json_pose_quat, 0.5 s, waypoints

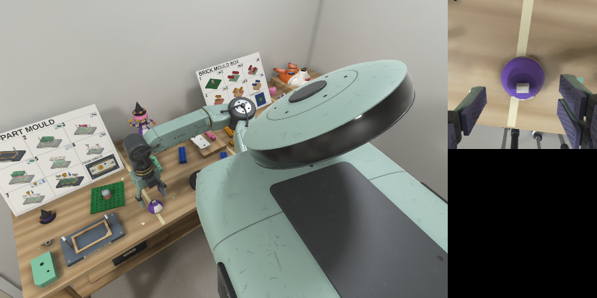R 529 281 71, 0 0 -100, 38 -92 0, 71. Base. Camera -115 249 840, 69 -27 -67, -37 -93 -1
{"arm": {"position": [0.529, 0.281, 0.071], "rotation": [0.001, 0.981, 0.194, 0.002], "gripper": 0.071}, "base": [0.000, 0.000, 0.000]}

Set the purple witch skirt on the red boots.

{"arm": {"position": [0.530, 0.280, 0.021], "rotation": [-0.001, 0.981, 0.194, -0.003]}}
